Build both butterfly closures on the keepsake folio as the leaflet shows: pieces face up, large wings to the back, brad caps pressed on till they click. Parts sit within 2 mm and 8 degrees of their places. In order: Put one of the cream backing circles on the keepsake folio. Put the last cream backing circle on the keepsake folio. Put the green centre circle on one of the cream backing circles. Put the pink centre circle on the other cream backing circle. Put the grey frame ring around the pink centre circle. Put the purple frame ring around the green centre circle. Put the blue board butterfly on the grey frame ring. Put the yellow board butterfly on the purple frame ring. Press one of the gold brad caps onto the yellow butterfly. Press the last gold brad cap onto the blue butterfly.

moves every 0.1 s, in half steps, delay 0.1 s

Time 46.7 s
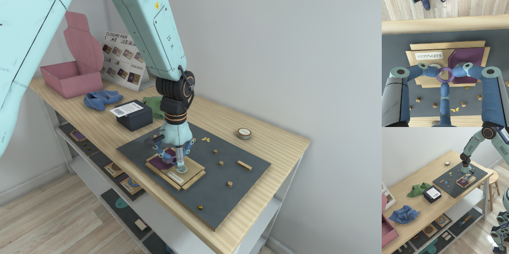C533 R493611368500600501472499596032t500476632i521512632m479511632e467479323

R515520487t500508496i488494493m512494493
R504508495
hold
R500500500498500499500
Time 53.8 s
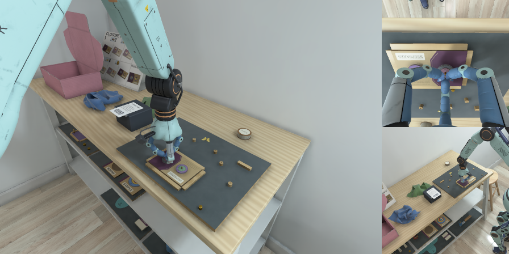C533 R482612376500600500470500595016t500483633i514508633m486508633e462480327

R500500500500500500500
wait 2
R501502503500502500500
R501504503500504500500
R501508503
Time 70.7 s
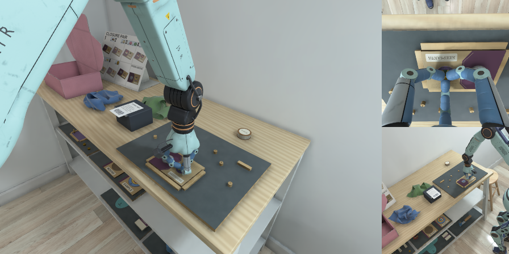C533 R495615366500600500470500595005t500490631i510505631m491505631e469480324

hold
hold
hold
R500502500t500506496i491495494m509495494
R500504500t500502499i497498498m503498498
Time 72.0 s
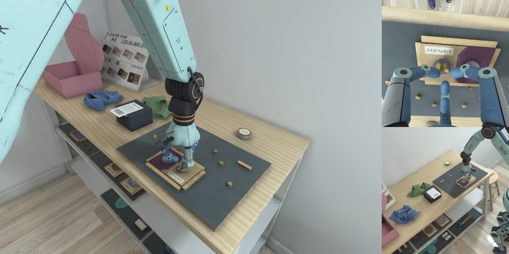C533 R494610373497600499453500588023t500481632i517509632m483510632e468482326

R489508599497424514500
R491514591499430515500
R494528562501452512500
R498536528502478505500
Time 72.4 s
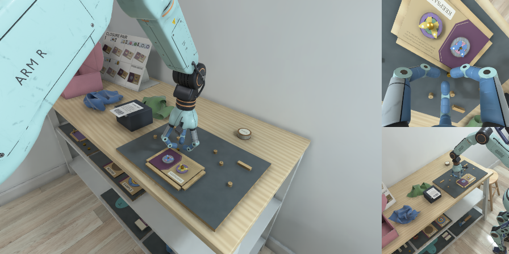C533 R492612392489599492415495553023t500480633i517509633m483510633e470496338

R498526508
hold
hold
R501500498
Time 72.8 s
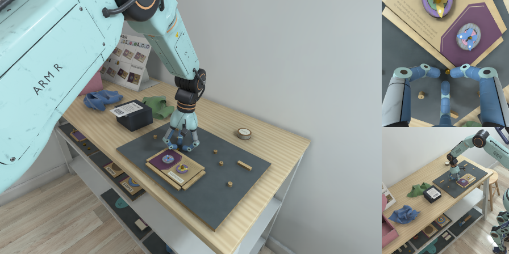C533 R492616394488599492412493548023t500480633i517509633m483510633e471498339

hold
hold
R501504498
R501508498
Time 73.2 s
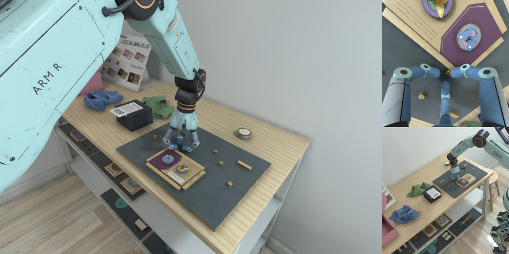C533 R492616394488599493413493548023t500480633i517509633m483510633e471498339

R501508498
R502506501
R504502502
R505502503
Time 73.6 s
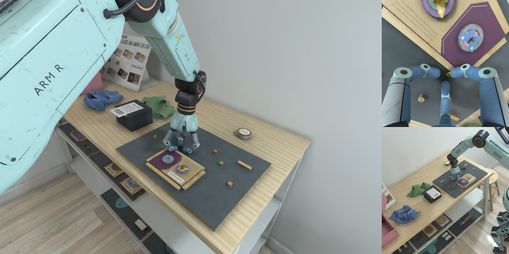C533 R492618394488599492413493548023t500480633i517509632m483510633e471499340

R509502504i500501500
R510502507
R512502508
R512500508
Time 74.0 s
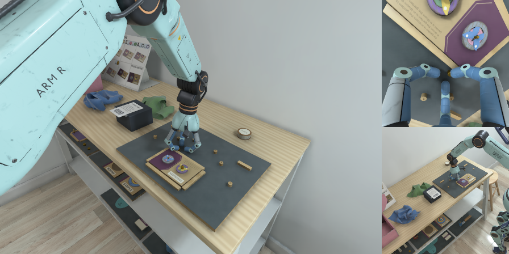C533 R493618395488599492413493548023t500480633i517510632m483510633e472500340

R512500508
R512500508
R511500505
R511500505
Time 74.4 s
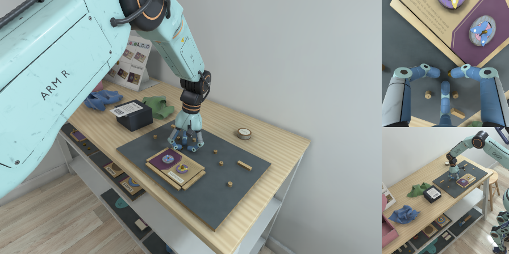C533 R496618397488599492413493548023t500480633i517510632m483510633e473502341

R506498505
R503494504500502500500
R500488500501512498500
R497484496501524494500
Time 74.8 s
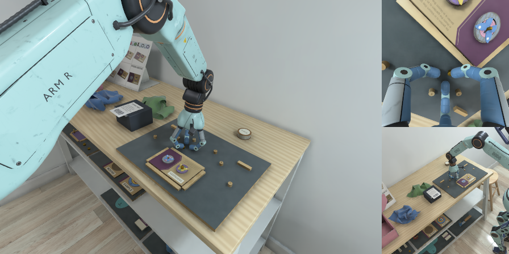C533 R498617397488599493413493550023t500480633i517510632m483510633e473502340

R495488496501544489500
R493496496502560487500
R493498496502568487500
R494498495502566487500
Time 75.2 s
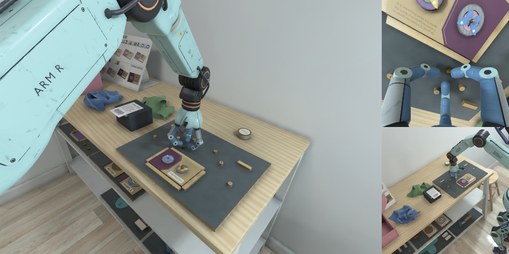C533 R497615397494600497436498577023t500480633i517510632m483510633e471497338

R494500495503554490500
R495500496504538493500
R498500499502518496500
hold
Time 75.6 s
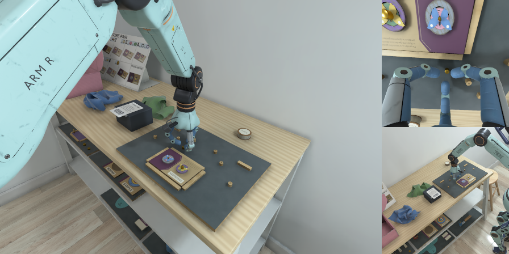C533 R496615396500600500467500594023t500480633i517510632m483510633e469494337

R500500500500500500500
R500500500
hold
R496500503500498500500t500503498i497498498m503498498
R494504504t500502500i498498500m502499500
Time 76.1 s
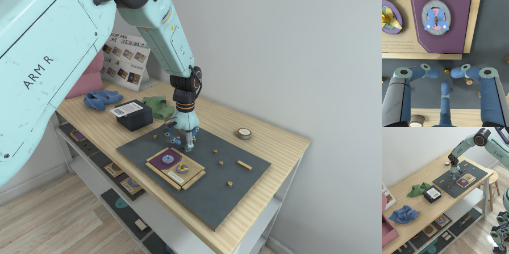C533 R496615396500600500467500594023t500480633i517510632m483510633e469494337

R496510503500498500500t500503499i496497498m504497498
R499518502t500505498i493496496m507496496
R500520500t500501499i499499499m502499499
R500516500t500499501i502501502m498501502
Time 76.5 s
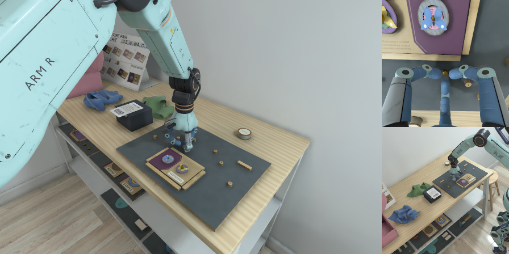C533 R495618397500600500466500594012t500485631i512507630m489507630e469496339

R500508500t500497502
Rm497502502
hold
Rm498501501
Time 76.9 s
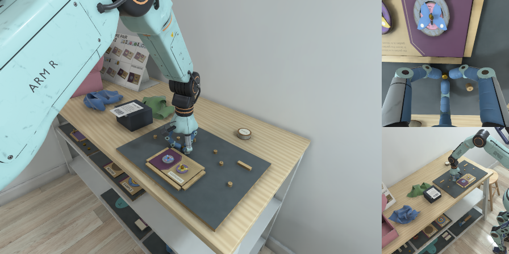C533 R495619397500600500466500594017t500483632i515508632m486508632e469497339

Rt500505501i496498501m503498501
hold
Rm504498500
Rt500505500i495497500m505497500
Rt500505500i495497500m505497500
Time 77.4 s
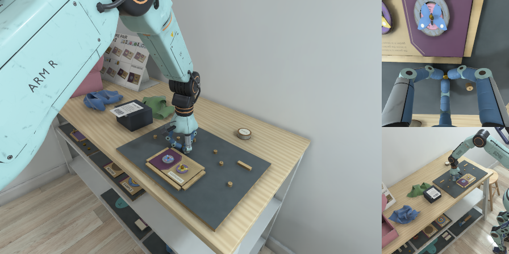C533 R495619397500600500466500594009t500488633i511507633m489506633e469497339

Rt500500499i499499500m504497500
Rt500502498i497498497m503498497
Rt500506495i491495493m508496493
R501504498t500510493i487493489m512494489
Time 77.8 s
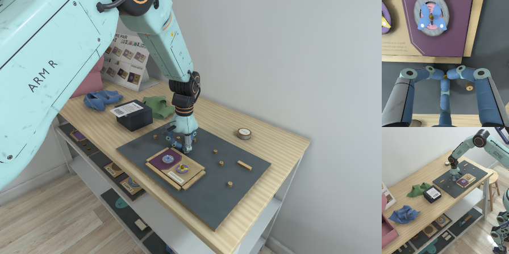C533 R495619397500600500466500594006t500489632i510506632m491505632e469497339

Rt500510493i487492489m512494490
Rt500509494i487492490
R500496500
R500486500
R500470500
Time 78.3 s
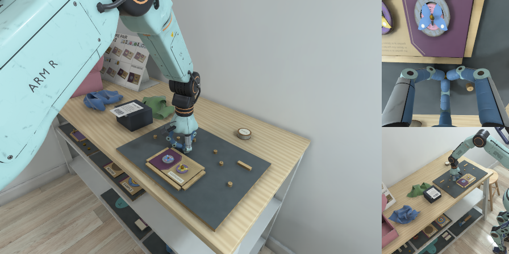C533 R495619397500600500466500594005t500490632i510506632m492505632e469496339

R496460494
R480462468500502500500
R463472440500504500500
R454484424500504500500
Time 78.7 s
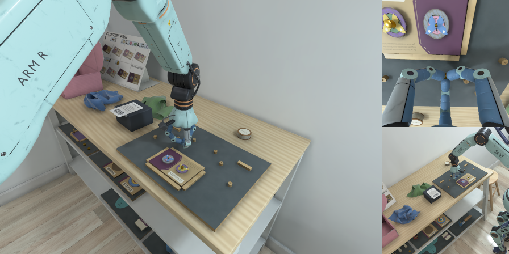C533 R492611392500600501467499594005t500490632i510506632m492505632e466487333

R456496425499504502500
R465506443497504501500
R479514465
R490510484
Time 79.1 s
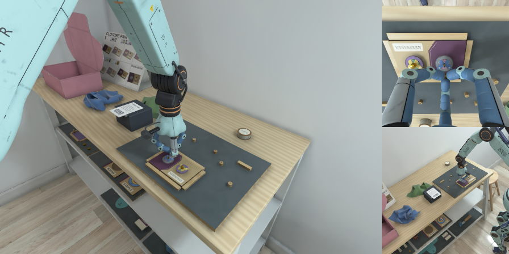C533 R484611378500600500470500595005t500490632i510506632m492505632e462481328

hold
R500500500
hold
hold
R502502501
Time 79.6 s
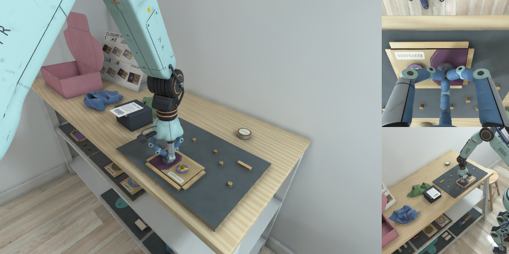C533 R483612377500600500470500595005t500490632i510506632m492505632e462481328

R502506501
R502512501
R500516500
hold
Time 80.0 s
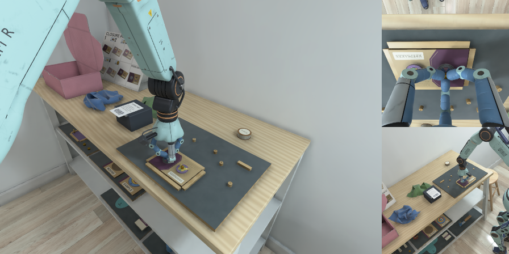C533 R483614377500600500470500595005t500490632i510506632m492505632e463482329

R500504500
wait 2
R500506500
R500508500
R500512500
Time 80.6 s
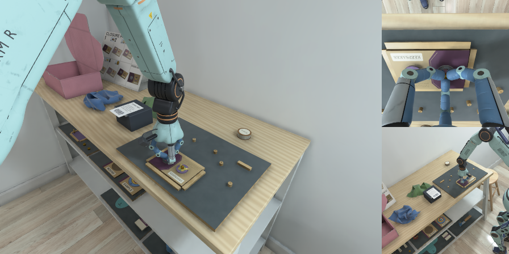C533 R483614377500600500470500595005t500490632i510506632m492505632e463482329

R500514500
hold
hold
R500504500
R500496500
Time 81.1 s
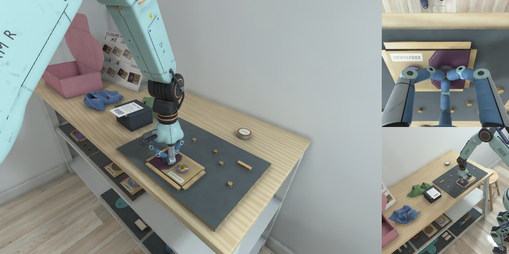C533 R483615377500600500470500595005t500490631i510506632m491505631e463482329

R500496500
hold
R500498500
hold
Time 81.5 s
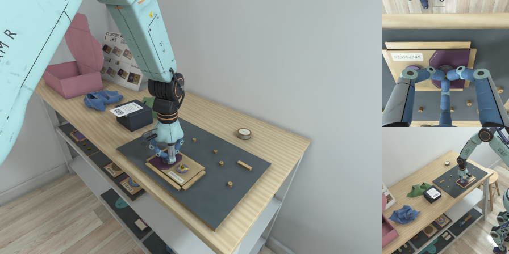C533 R483614377500600500470500595005t500490632i510506632m491505632e463482329

hold
hold
hold
hold
hold
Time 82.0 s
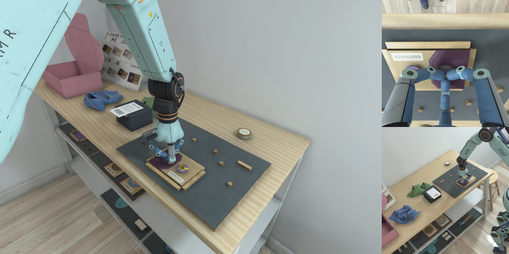C533 R483614377500600500470500595005t500490632i510506632m491505632e463482329

hold
hold
hold
Ri488491490m511493491
